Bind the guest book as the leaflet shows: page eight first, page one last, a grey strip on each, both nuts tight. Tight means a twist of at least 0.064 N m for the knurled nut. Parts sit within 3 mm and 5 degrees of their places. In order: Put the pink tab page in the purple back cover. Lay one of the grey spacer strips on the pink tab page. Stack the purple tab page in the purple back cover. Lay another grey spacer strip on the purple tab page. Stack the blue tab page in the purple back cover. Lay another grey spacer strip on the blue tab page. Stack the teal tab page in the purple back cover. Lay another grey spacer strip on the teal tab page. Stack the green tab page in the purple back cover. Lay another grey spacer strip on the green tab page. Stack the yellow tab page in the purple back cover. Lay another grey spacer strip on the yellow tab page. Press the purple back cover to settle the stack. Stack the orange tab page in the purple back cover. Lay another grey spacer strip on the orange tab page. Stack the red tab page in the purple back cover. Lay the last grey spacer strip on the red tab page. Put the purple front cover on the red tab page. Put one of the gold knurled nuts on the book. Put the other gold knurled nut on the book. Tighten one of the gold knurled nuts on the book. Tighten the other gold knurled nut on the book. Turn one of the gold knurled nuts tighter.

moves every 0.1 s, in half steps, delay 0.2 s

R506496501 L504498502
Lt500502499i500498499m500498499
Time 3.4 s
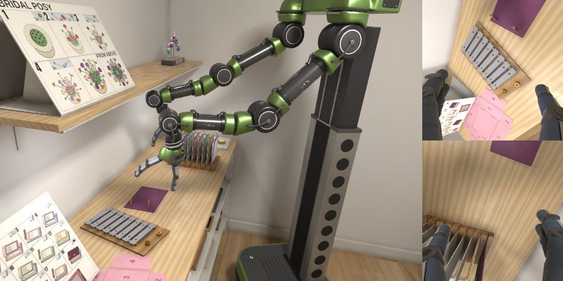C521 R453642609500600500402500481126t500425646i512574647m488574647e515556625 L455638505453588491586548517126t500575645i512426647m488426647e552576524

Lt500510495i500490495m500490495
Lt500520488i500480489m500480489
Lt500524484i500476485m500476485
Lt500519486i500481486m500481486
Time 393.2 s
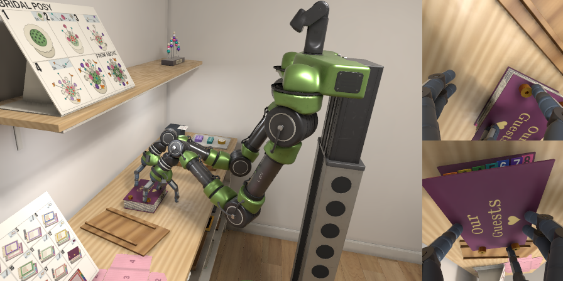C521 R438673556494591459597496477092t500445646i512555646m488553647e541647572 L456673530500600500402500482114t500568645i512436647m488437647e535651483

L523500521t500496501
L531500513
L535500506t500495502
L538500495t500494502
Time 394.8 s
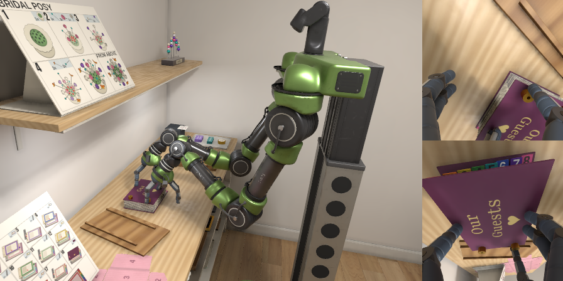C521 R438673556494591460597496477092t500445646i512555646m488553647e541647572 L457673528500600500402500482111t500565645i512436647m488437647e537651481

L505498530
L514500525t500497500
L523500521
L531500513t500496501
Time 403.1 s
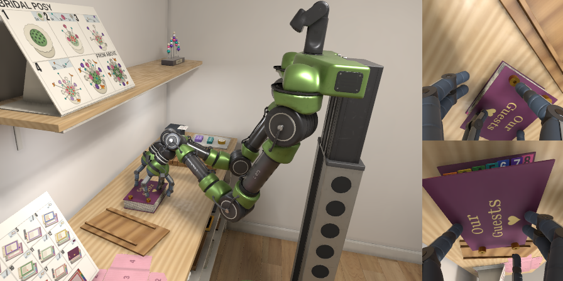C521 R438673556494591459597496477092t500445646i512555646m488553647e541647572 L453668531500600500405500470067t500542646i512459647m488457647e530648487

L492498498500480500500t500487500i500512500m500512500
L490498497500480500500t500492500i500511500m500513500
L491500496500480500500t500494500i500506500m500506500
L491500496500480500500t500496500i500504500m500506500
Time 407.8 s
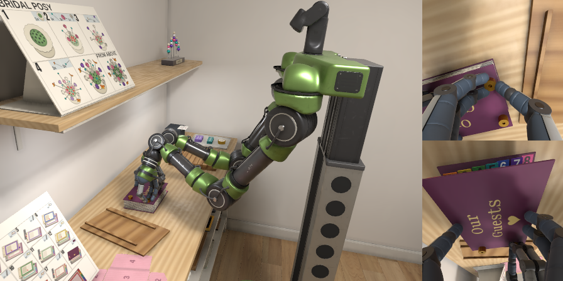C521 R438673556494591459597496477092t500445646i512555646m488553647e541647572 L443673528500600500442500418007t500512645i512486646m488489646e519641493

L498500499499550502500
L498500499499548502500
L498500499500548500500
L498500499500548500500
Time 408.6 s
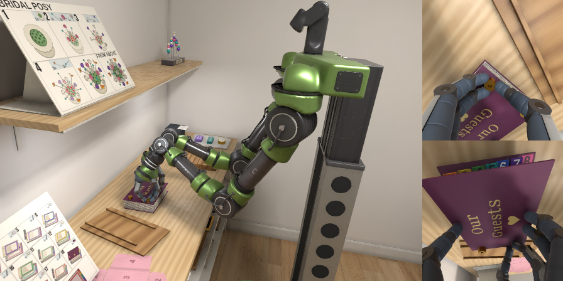C521 R438673556494591459597496477092t500445646i512555646m488553647e541647572 L442673528500600499408500461007t500512645i512486647m488489646e524645488

L500500500499548502500
L499500502499548502500
L499500502500550500500
L500500500502546501500
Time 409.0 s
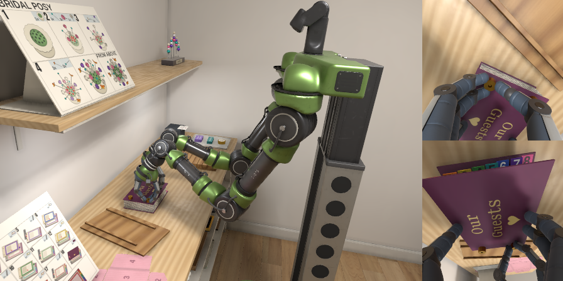C521 R438673556494591459597496477092t500445646i512555646m488553647e541647572 L442673529500600500401500488007t500512645i512486646m488489646e526647485

L498500499502532501500m500505498
hold
L500500500500506500500
hold
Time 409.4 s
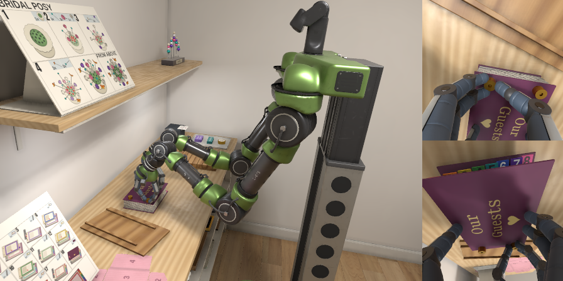C521 R438673556494591459597496477092t500445646i512555646m488553647e541647572 L442673529500600500401500512007t500512645i512486646m488489646e527648483

hold
Lt500494498i500507498m500504499
Lt500498499i500502499m500501499
Lt500501500i500499500m500499500
Lt500502500i500498500m500498500
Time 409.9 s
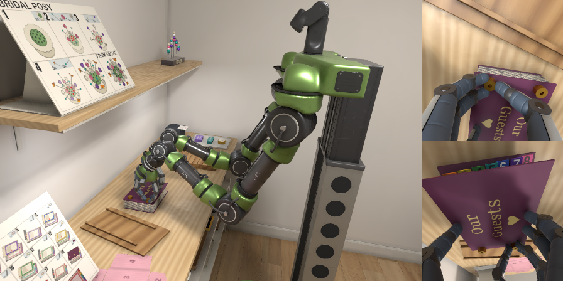C521 R438673556494591459597496477092t500445646i512555646m488553647e541647572 L442673529500600500401500513007t500512645i512486647m488489646e527648483

Lt500503500i500497500m500497500
Lt500504500i500496500m500496500
Li500496500m500496500
Li500496500m500497500
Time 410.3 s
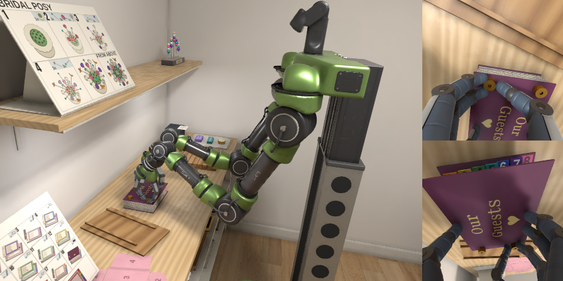C521 R438673556494591459597496477092t500445646i512555646m488553647e541647572 L442673529500600500401500513012t500514645i512483646m488486646e527648483

Lm500497500
Li500497500m500499500
L501500498500494500500
L501500498500468500500t500501500i500500501m500501500
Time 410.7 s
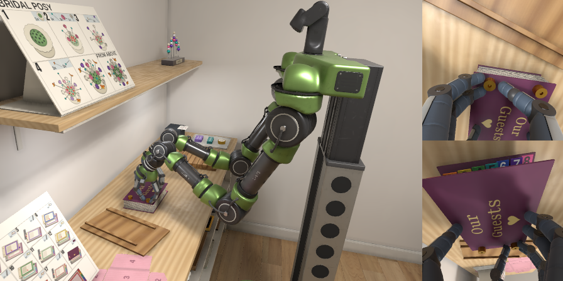C521 R438673556494591459597496477092t500445646i512555646m488553647e541647572 L442673529500600500401500513018t500517645i512480646m488483646e527648483

L501500498500438500500i500501500
L501500498500416500500
L501500498500406500500
L502500496499404502500
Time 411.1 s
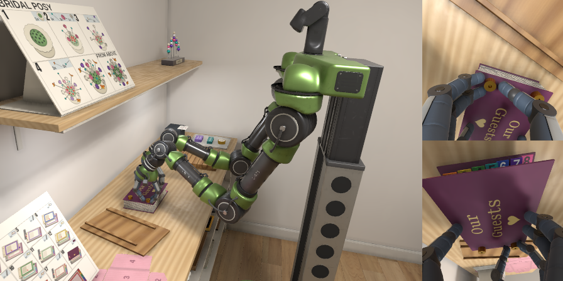C521 R438673556494591459597496477092t500445646i512555646m488553647e541647572 L442673529500600500400500492019t500517645i512480646m488483646e527648484

L502500496499402502500
L502500496499402502500
L501500498500408500500i500500501
L503500499498436499500
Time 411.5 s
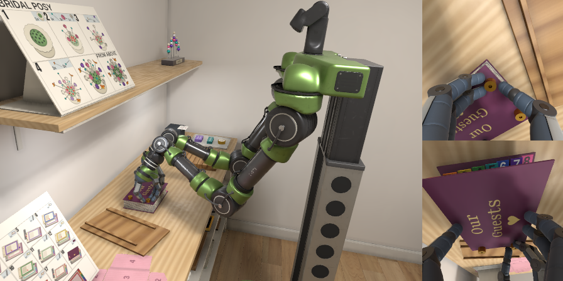C521 R438673556494591459597496477092t500445646i512555646m488553647e541647572 L442673528500600500420500440018t500517645i512480646m488484646e523645489

L501500498498466499500
hold
L500500500
Li500498501
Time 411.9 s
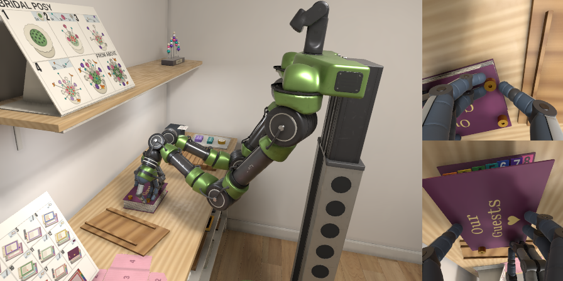C521 R438673556494591459597496477092t500445646i512555646m488553647e541647572 L443673528500600500446500416018t500518645i512481646m488484646e519641493

Lt500498501i500503501m500503501
Lt500497500i500505500m500504500
Lt500496500i500505500m500505500
Lt500496500i500506500m500505500
Lt500496500i500506500m500505500
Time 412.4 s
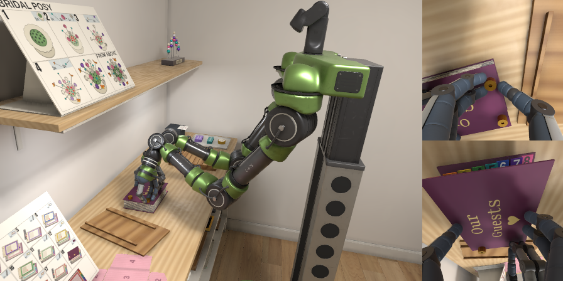C521 R438673556494591459597496477092t500445646i512555646m488553647e541647572 L442673528500600500446500416014t500516645i512483647m488486647e518641493

Lt500496501i500506500m500500499
Lt500499499i500503499m500502499
L501502498t500495498i500505498m500505498
Lt500492495i500507496m500508497
Lt500491496i500508496
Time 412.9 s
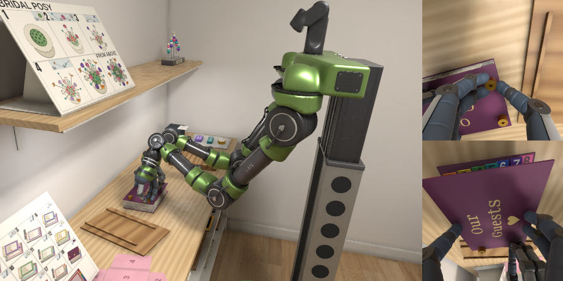C521 R438673556494591459597496477092t500445646i512555646m488553647e541647572 L442673528500600500446500416009t500513646i512486647m488488647e518641493

L501500498500502500500i500508497m500508497
L501500498500516500500
L500500500500532500500
L500500500500544500500m500507498
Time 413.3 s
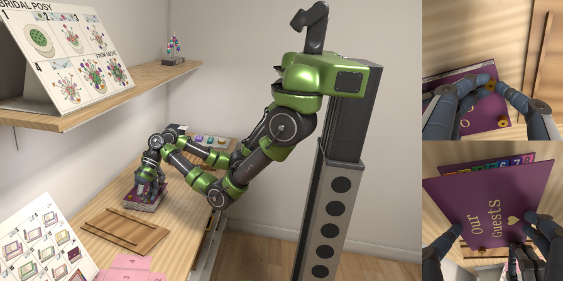C521 R438673556494591459597496477092t500445646i512555646m488553647e541647572 L442673528500600500446500416006t500512645i512487646m488490646e518641493

L498500499500548500500
L499500497500548500500
L499500497502548501500
L498500499502548501500
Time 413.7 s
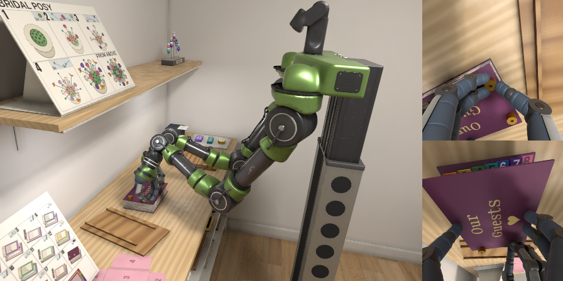C521 R438673556494591459597496477092t500445646i512555646m488553647e541647572 L442673528500600500427500432006t500512645i512487646m488490646e521643491

L498500499500548500500
L500500500499548502500
L500500500499548502500
L500500500499548502500
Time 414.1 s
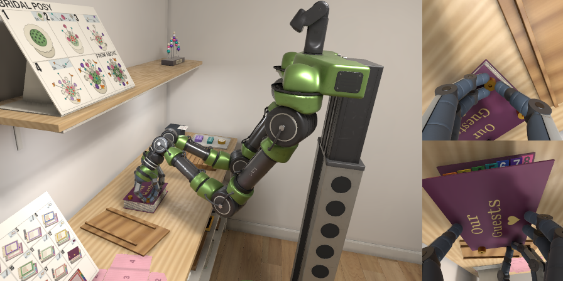C521 R438673556494591459597496477092t500445646i512555646m488553647e541647572 L442673528501600500411501455006t500512644i512487647m488490647e523645489

L498500499500548500500
L498500499500548500500
L498500499502548501500
L500500500502548501500
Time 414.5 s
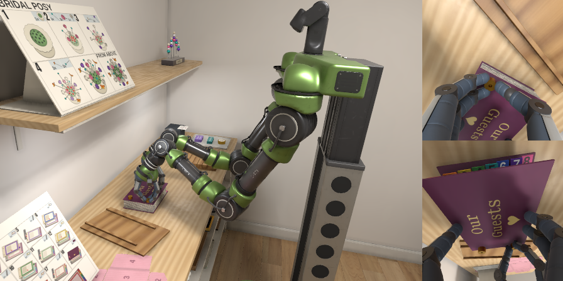C521 R438673556494591459597496477092t500445646i512555646m488553647e541647572 L442673529500600499402500481006t500512644i512487647m488490647e526647486

L498500499500546500500
L498500499500532500500
L498500499500518500500
hold
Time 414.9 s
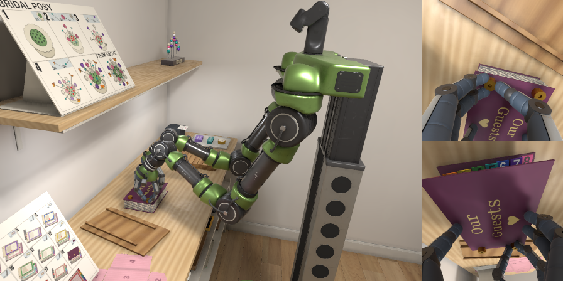C521 R438673556494591459597496477092t500445646i512555646m488553647e541647572 L442673529500600500400500509006t500511644i512487647m488490647e527648484

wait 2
Lt500496499i500504499m500504499
Lt500501500i500501500m500501500
Lt500502500i500498500m500499500
Lt500503500i500497500m500497500
Lt500504500i500496500m500496500
